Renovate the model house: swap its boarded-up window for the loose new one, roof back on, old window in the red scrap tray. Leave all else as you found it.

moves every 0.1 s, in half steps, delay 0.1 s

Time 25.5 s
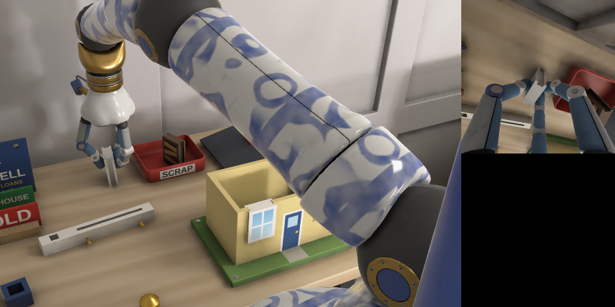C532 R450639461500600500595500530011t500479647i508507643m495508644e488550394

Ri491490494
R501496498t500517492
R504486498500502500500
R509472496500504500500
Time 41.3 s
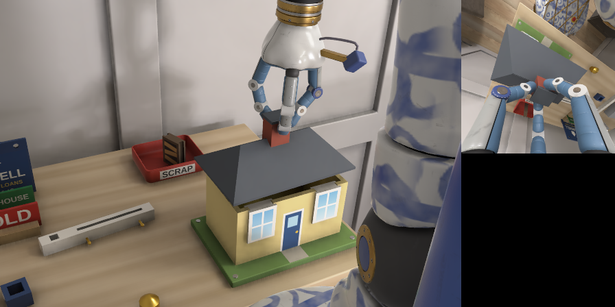C532 R522597426495600496411494456020t500488645i517509646m480512646e541496359

R505506499
R505506499499502502500
R506508497499502502500
R506508497
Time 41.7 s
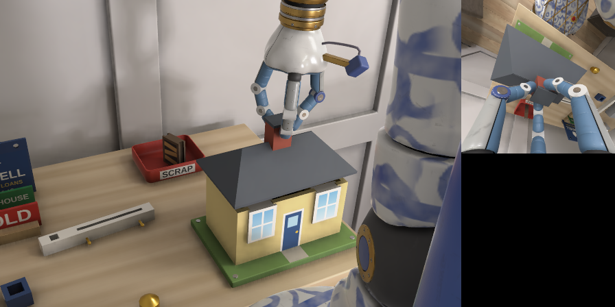C532 R523599426495600496410493457020t500488645i517509646m480512646e541496359

R504508498500502500500i481498491
R500508500
R500508500t501503498
R500508500m519495491
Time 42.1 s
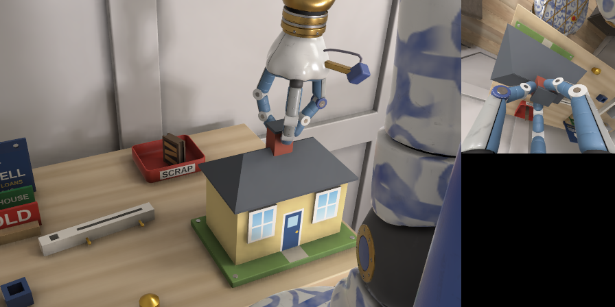C532 R524601426495600496410493458020t500488645i517510646m480512646e541496360

R500508500
R500508500
R500506500
Rt501503499
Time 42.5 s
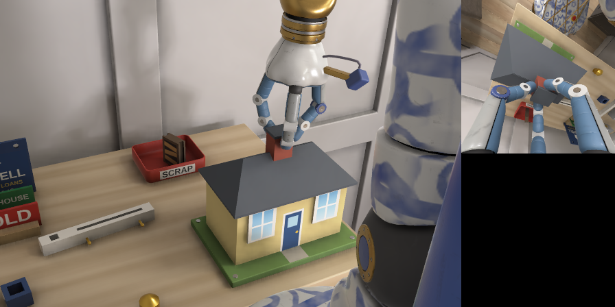C532 R524603426495600496410493458020t500488645i516510646m480512646e541496361

Rt501503499
Rt501503499
Rt501503499
R500502500t500501499i491498496m510498496
Rt500500499i499500500m501500500
Rt500499500i501500500m499500500
Rt500498500i501501500m499501500
Rt500497501i501502500m499501500
Rt500497500i502502500m498502500
Rt500489501i506505500m493504500
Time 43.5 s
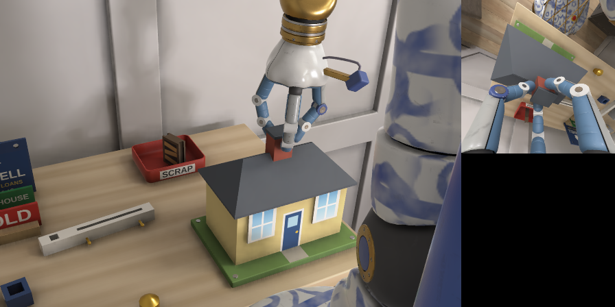C532 R524603426495600496410493458026t500485645i519511646m478513646e541497361

Rt500488501i506504500
Ri504502500m496502500
Rt500495501m500500501
R500494500t500493500i504502500m497502500
